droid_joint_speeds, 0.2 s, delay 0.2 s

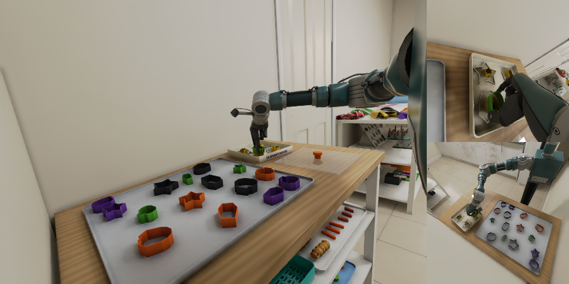R joints 63 69 -64 92 45 -80 76, 572 -456 912, 0 0 -100, 62 -78 0, 31, tips 14 14 124, 15 75 125, 6 45 63, -10 43 56, -22 42 51. Torso joints 667. Base. Camera 128 314 1147, 65 -73 -21, -75 -65 -12

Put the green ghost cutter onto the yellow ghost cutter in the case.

[-0.03, -0.02, -0.01, -0.03, -0.03, 0.04, 0.02, 0.84, 0.000, 0.000, 0.000, 0.000, 0.000, 0.000, 0.000, 0.000, 0.000, 0.000, 0.000, 0.000, 0.000, 0.000, 0.000, 0.000, 0.000, 0.000, 0.00]
